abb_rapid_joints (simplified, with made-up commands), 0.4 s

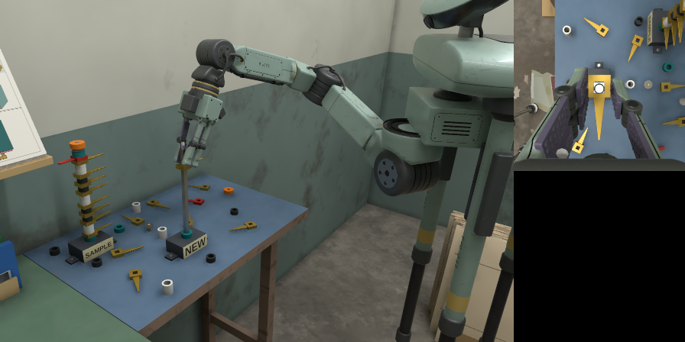R joints 60 110 -70 100 -61 79 167, 735 47 244, 22 38 -90, 87 -50 0, 25. Torso joints 591. Base. Camera 481 966 608, 9 -92 -39, -99 -11 3
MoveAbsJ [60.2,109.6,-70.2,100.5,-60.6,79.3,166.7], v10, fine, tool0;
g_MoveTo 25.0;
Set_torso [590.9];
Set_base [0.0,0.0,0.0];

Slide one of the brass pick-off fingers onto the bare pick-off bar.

MoveAbsJ [62.2,101.1,-80.5,110.1,-71.4,69.4,168.5], v400, fine, tool0;
g_MoveTo 15.9;
Set_base [-0.1,-0.1,0.0];
